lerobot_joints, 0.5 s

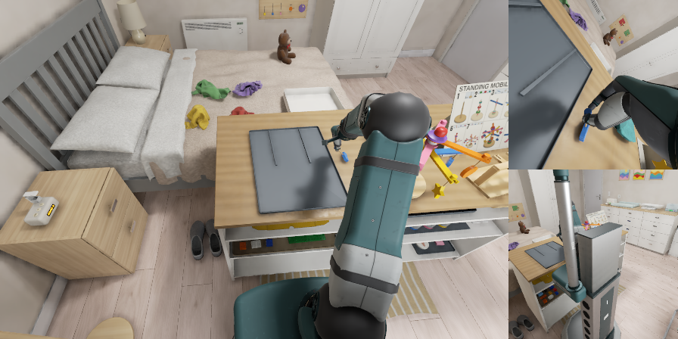R joints 22 43 92 5 -20, 669 -245 853, -1 -22 -97, 99 -10 1, 3, tips 15 35 124, 15 62 126, 7 43 72. Torso joints 577. Base. Head -6 50. Camera 16 166 1525, 64 -6 -77, -10 -100 0
{"j1.pos": 22.2, "j2.pos": 43.1, "j3.pos": 92.0, "j4.pos": 5.3, "j5.pos": -20.5, "grip.pos": 3, "thumb_x.pos": 15.1, "thumb_y.pos": 35.2, "thumb_z.pos": 124.4, "index_x.pos": 15.2, "index_y.pos": 62.3, "index_z.pos": 125.7, "middle_x.pos": 6.7, "middle_y.pos": 43.2, "middle_z.pos": 71.8, "t1.pos": 577.1, "forward.pos": 0.0, "left.pos": 0.0, "turn_left.pos": 0.0, "pan.pos": -5.5, "tilt.pos": 50.0}

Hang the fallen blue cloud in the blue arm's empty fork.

{"j1.pos": 23.5, "j2.pos": 42.9, "j3.pos": 88.3, "j4.pos": 10.8, "j5.pos": 0.5, "grip.pos": 0, "thumb_x.pos": 15.4, "thumb_y.pos": 37.8, "thumb_z.pos": 124.3, "index_x.pos": 15.7, "index_y.pos": 59.4, "index_z.pos": 125.1, "middle_x.pos": 6.7, "middle_y.pos": 43.2, "middle_z.pos": 71.7, "t1.pos": 577.1, "forward.pos": 0.1, "left.pos": 0.0, "turn_left.pos": 0.0, "pan.pos": -5.6, "tilt.pos": 50.0}
